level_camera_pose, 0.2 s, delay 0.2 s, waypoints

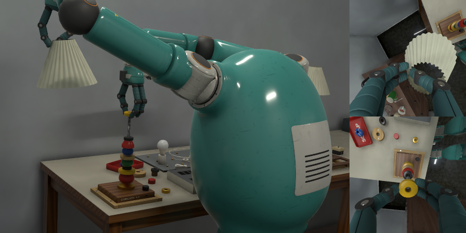R -122 315 1621, -1 100 0, 69 0 -73, 29, tips 0 -24 145, 12 21 146, -12 23 146. L -336 99 1445, -21 98 -3, 97 22 9, 0, tips 0 9 145, 12 -6 146, -12 -6 146. Base. Camera 601, 1 19 98, 100 -7 0
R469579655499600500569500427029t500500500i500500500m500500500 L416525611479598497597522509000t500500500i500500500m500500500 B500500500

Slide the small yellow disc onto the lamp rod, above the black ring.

R469580655499600500569500427015t500509497i500494499m500493498 L416525611478598497597522508000t500493497i500507497m500505498
